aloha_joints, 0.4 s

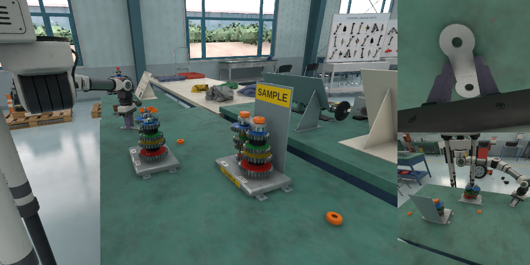R joints -89 88 100 66 87 79 72, 599 525 14, 1 -1 -100, -76 -65 0, 31. Torso joints 639. Base. Camera 207 -622 389, 56 75 -35, 79 -61 -3
[-1.550, 1.531, 1.746, 1.156, 1.524, 1.387, 1.263, 0.29, 0.639, 0.000, 0.000, 0.000]

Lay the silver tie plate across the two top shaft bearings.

[-1.618, 1.594, 1.719, 1.323, 1.499, 1.426, 1.248, 0.00, 0.639, 0.000, 0.000, 0.000]
